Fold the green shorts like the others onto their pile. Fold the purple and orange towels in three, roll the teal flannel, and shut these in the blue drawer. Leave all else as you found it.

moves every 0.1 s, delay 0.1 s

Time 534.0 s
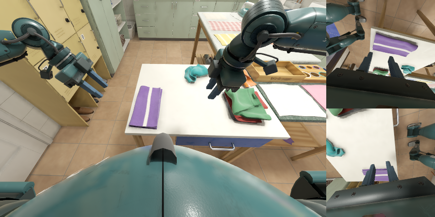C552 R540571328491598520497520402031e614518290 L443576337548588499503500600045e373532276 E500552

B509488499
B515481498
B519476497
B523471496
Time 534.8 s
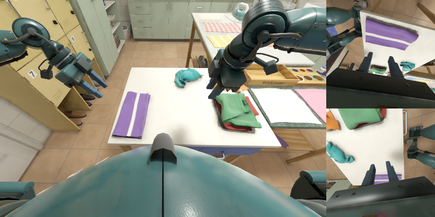C552 R540571328491598520497520402031e614518290 L443576337548588499503500600045e373532276 E500552

B527465497
B525467497
B522471497
B519476497
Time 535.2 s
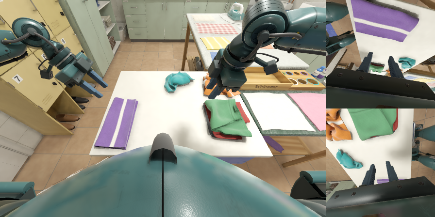C552 R540571328491598520497520402031e614518290 L442576337548588499503500600045e373532276 E500552

B514482498
B509488498
B504495499
hold
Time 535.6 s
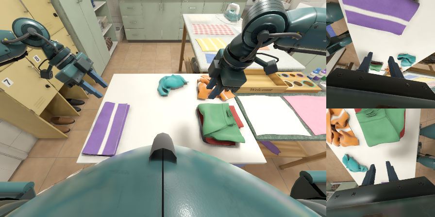C552 R540571328491598520497519402031e614518290 L442576337548588499503500600045e373532276 E500552

hold
hold
hold
R506501505499503500514
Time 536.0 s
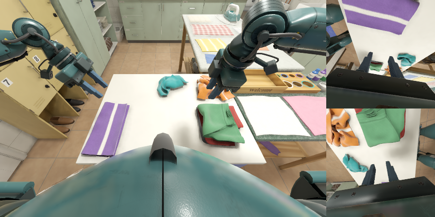C552 R540571328491598520497520402031e614518290 L443576337548588499503500600045e373532276 E500552

R513502510498506500500
R521503515497509500500
R527504519497512500500
R532506523496515500500
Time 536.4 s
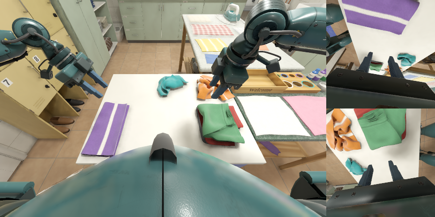C552 R545572332492598518489517402045e615519289 L443576337548588499503500600045e373532276 E500552

R533508525496516500500
R533509526495517500500
R533510525495517499500
R531511524496517499500
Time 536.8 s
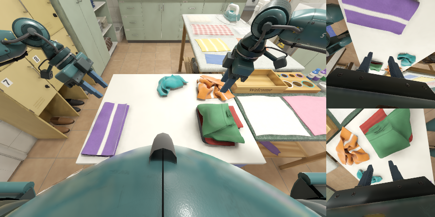C552 R558575342496599513467511406045e617522287 L443576337548588499503500600045e373532276 E500552

R530512523496516500500
R529513521496517500500e496500505
R527513521496517500500e494501508
R525513520496517499500
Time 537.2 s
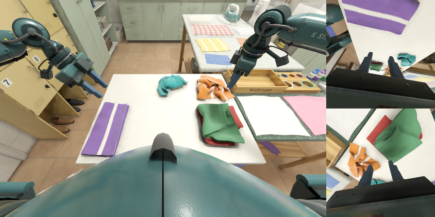C552 R571580352498600506446505416045e616523288 L443576337548588499503500600045e373532276 E500552

R524514519496516500500
R523515518497517500500
R521515518498517500500
R520518517499517501500
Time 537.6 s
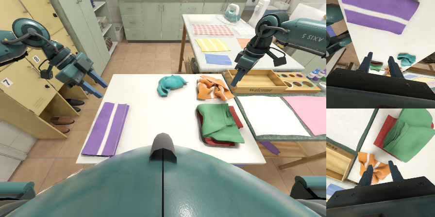C552 R582586360499600501427500432045e613526292 L443577337548588499503500600045e373532276 E500552

R519519517499517501500
R519521516500518501500
R518521516500518501500
R517523515500517501500
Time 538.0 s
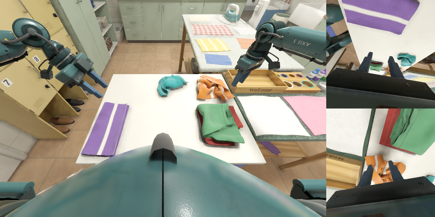C552 R590594366498600499412498452045e610530296 L443577337548588499503500600045e373532276 E500552

R516525515500517501500
R515527514500517501500
R514527513500517502500
R512525511500516501500
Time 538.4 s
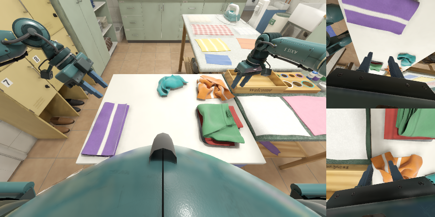C552 R597604372496600499403496476045e606535300 L443577337548588499503500600045e373532276 E500552

R510523509500514501500
R507519508500511501500
R505514505500508500500
R502507503500504500500
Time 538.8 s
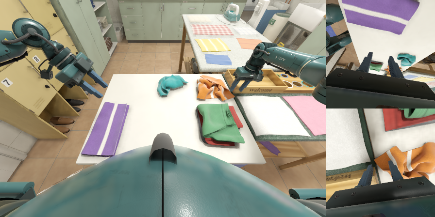C552 R601614376494600500400494496045e600542304 L443577337548588499503500600045e373532276 E500552

R501502501
hold
hold
R500504499
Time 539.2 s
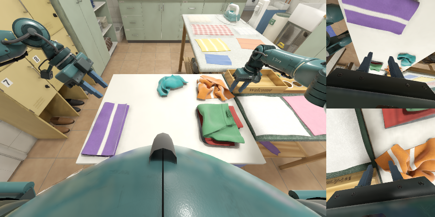C552 R602616377494600500400494500045e598543305 L443577337548588499503500600045e373532276 E500552

R500509499500501500500
R499512498
R499511499
R499511498501500500500
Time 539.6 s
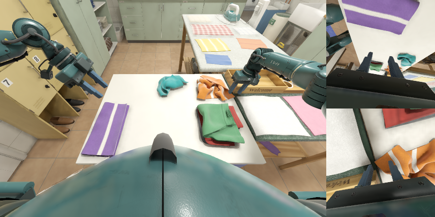C552 R602619376494600500400494500045e598544305 L443577337548588499503500600045e373532276 E500552

R499510498
R500507499
hold
hold
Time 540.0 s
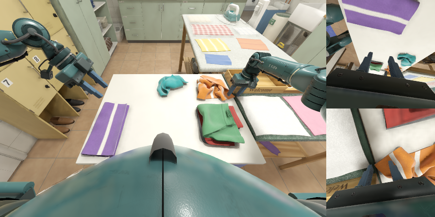C552 R602623376494600501400494500045e598546304 L443577337548588499503500600045e373532276 E500552

hold
R500501500
R500502500
R500504500
R500504500500500501500
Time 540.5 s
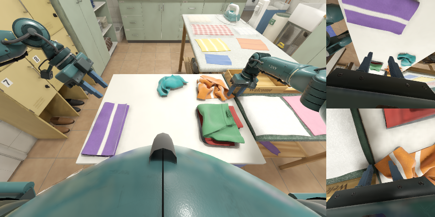C552 R602623376494600501400494500045e598547305 L443577337548588499503500600045e373532276 E500552

R500505500
R500505500
R499505500
R500504500
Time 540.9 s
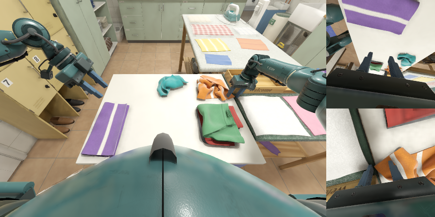C552 R602625376493600501400493500045e597548305 L443577337548588499503500600045e373532276 E500552

R500504500
R500504500
R500500500
hold
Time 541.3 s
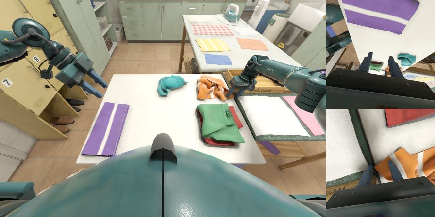C552 R602626376493600501400493500044e597549305 L443577337548588499503500600045e373532276 E500552

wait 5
R499501500
hold
R500502500
hold
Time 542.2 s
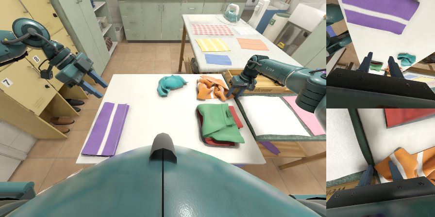C552 R602626376493600501400493500044e597548305 L443577337548588499503500600045e373532276 E500552

hold
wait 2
R499502500499500501491
R497502500499499502500
R495501500499499502500
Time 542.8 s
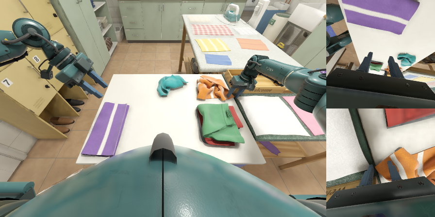C552 R602626376493600500400493500036e596549305 L443577337548588499503500600045e373532276 E500552

hold
R497502500500500501500
hold
hold
hold
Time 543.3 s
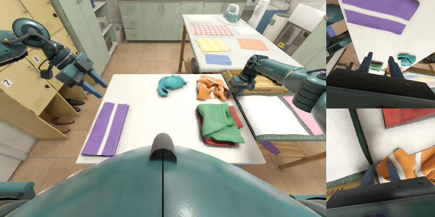C552 R601626376491600500400491500036e596549306 L443577337548588499503500600045e373532276 E500552

hold
R498501499500500501490
R496502499500500503500
R495502500500500504500
R496501500500500503497
R498501500500500501490
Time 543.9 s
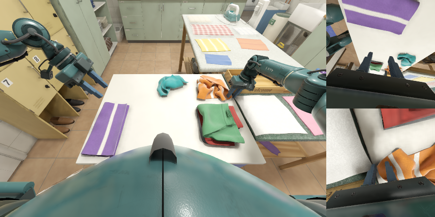C552 R599626376489599500401489500026e596549306 L443577337548588499503500600045e373532276 E500552

R500500500
R500500500500500500510
hold
hold
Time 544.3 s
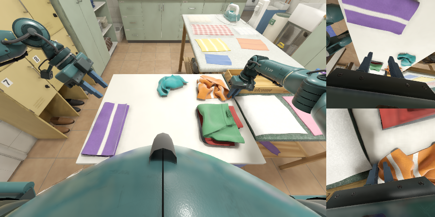C552 R599626376488599500401488500020e596549305 L443577337548588499503500600045e373532276 E500552

hold
hold
R500500500500500500490
R498501500500500503500
R496502500500500504500
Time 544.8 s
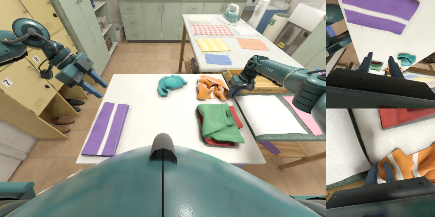C552 R599626376487599500401487500016e596549305 L443577337548588499503500600045e373532276 E500552

hold
hold
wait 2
R497501500500499501492
R495501500500499502492
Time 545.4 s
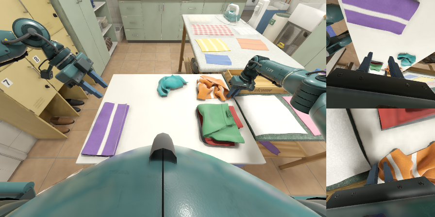C552 R598627376484599500401484500016e595550306 L443577337548588499503500600045e373532276 E500552

R495501500500500502495
R498502500
R499502500500500501500
hold
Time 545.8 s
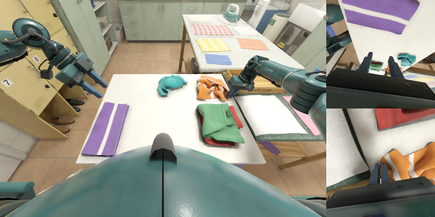C552 R597627376482598500402482500005e595550306 L443577337548588499503500600045e373532276 E500552

hold
R500502500500500500490
hold
hold
